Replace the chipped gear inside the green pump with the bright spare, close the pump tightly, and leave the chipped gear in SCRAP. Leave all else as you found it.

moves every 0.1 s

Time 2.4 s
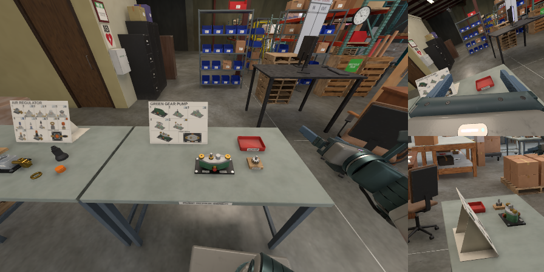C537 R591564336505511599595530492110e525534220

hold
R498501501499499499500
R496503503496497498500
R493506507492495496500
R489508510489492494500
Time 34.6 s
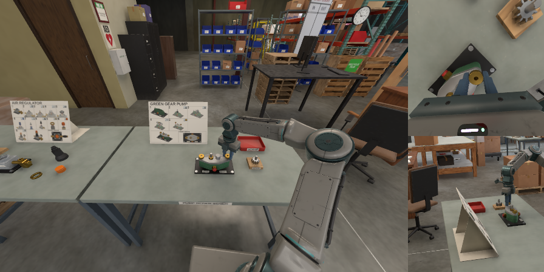C537 R532644387500600500582500443030e589569322

R498501503499447500500e510520507
R498501503499465500500
R497501503500485500500
hold
hold
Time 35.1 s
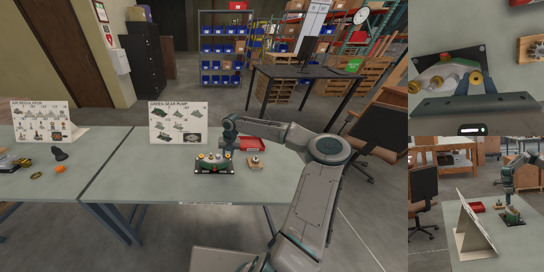C537 R533644387500600499599500489030e592574323

R499501501500500500500
hold
hold
hold
R500500500500500500500
hold
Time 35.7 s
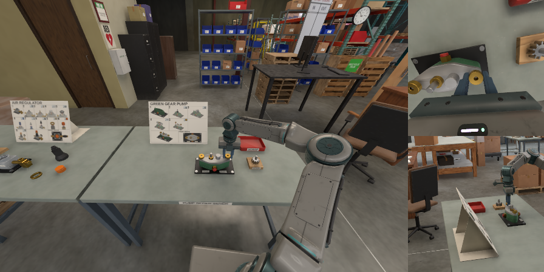C537 R533644387500600499599500489030e592573323

hold
hold
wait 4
R499501501501500500511
R498501503501503500500
R498501502501521500500
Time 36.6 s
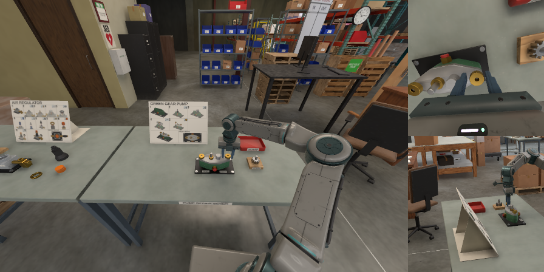C537 R532644387500600500599500484041e592573323

R499500501501541500500
R500499499501551500500e490484495
R500499500502553501500
R501500500502553501500
R501500500501553500500
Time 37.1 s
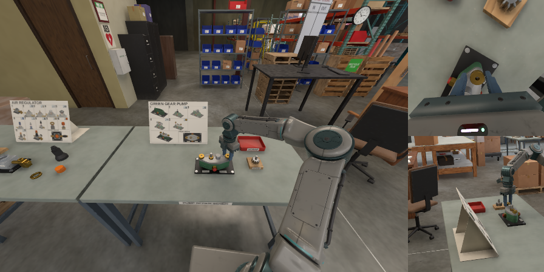C537 R532644387500600500555500417041e587565320

R500500500501553500500e487485495
R500499500501553501500
R501499499502553501500
R500499499501553500500
R500500500501553500500e484487496
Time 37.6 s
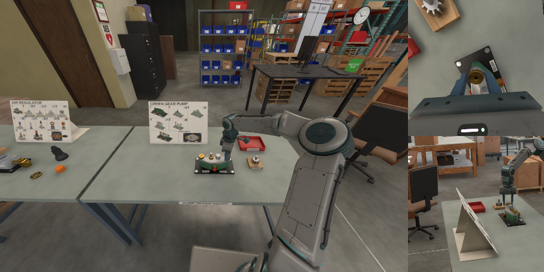C537 R532644387500600500454500411041e579556317

R500500501501553500500
R501500500501553500500
R500499499502553500500e484488495
R500499499502553501500
R501499500501553501500
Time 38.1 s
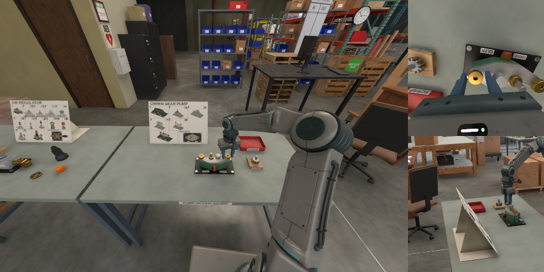C537 R532644387500600500401500487041e570550315

R500499500501553500500
R500500500501553500500
R500500499502553500500e485493496
R501499500502553501500
R500499500501553501500
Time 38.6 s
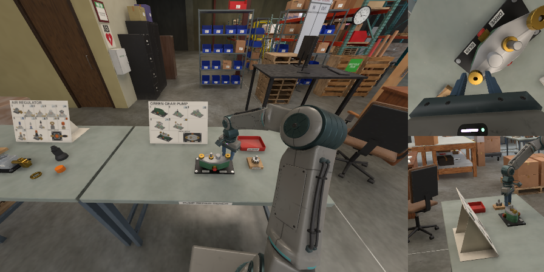C537 R532644387500600500426500567041e561546313

R500499500501550500483
R500500500501533500500
R499500501501510500500
R499500501500481500500
R499500501499457500491e516505503
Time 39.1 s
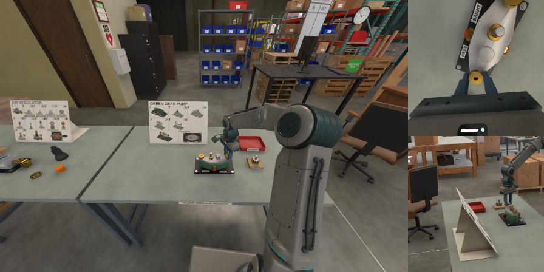C537 R532644387500600500449500586030e557544312

R499500501498445500500
R498501501498442500500
R498501501498442499500
R499501501499442499500e519510505
R499501501499442499500
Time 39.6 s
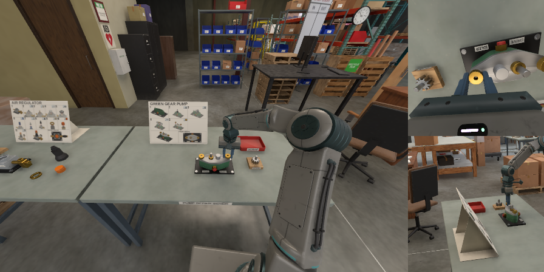C537 R532644387500600500400500503030e567548314

R499501501499442499500
R499501501498442499500e519514507
R499501501498442499500
R499502501499442500500
R499502501499442500500e520516506
